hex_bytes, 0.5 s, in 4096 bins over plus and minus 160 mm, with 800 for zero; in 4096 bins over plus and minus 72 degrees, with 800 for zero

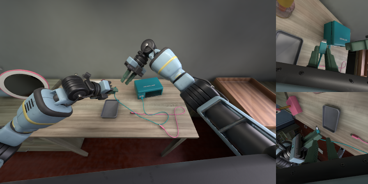R -72 335 394, -62 69 -37, 67 71 21, 22. L -134 378 360, 44 68 58, 83 -56 3, 16. Base. Head -5 47. Camera 536, 0 73 68, 100 0 0

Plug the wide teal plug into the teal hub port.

8138425A078A8367F2CCCADE1757FF9AE796904FFF800800800800800
